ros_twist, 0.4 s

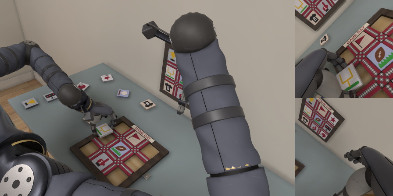R 437 -313 376, 0 0 -100, 100 0 0, 96, tips 15 -12 123, 21 106 124, 4 106 125, -13 107 122, -28 104 102. L 421 14 51, 0 -1 -100, -97 26 0, 53, tips 16 -9 125, 24 -78 125, 6 -77 126, -10 -41 61, -21 -40 55. Camera 9 -491 721, 63 47 -62, 64 -77 7

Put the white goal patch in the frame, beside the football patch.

right_twist: {linear: {x: 0.000, y: 0.000, z: 0.000}, angular: {x: 0.00, y: 0.00, z: 0.00}}
right_gripper: {position: 0.096}
right_thumb: {thumb_x: 0.000, thumb_y: 0.000, thumb_z: 0.000}
right_index: {index_x: 0.000, index_y: 0.000, index_z: 0.000}
right_middle: {middle_x: 0.000, middle_y: 0.000, middle_z: 0.000}
right_ring: {ring_x: 0.000, ring_y: 0.000, ring_z: 0.000}
right_little: {little_x: 0.000, little_y: 0.000, little_z: 0.000}
left_twist: {linear: {x: -0.008, y: -0.038, z: -0.028}, angular: {x: 0.01, y: -0.01, z: 0.24}}
left_gripper: {position: 0.038}
left_thumb: {thumb_x: 0.000, thumb_y: 0.000, thumb_z: 0.000}
left_index: {index_x: 0.000, index_y: 0.000, index_z: 0.000}
left_middle: {middle_x: 0.000, middle_y: 0.000, middle_z: 0.000}
left_ring: {ring_x: 0.000, ring_y: 0.000, ring_z: 0.000}
left_little: {little_x: 0.000, little_y: 0.000, little_z: 0.000}
